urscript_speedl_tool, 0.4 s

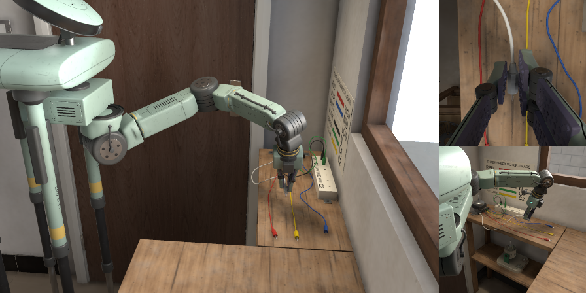R 211 677 1191, 7 93 35, 100 -5 -8, 12. Base. Camera 769, 0 42 91, 100 -1 0

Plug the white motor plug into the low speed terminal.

speedl(in_tool([0.096, 0.074, 0.006, -0.21, 0.62, -0.11]), a=5)
rq_move(255)
set_base([0.000, 0.000, 0.000])
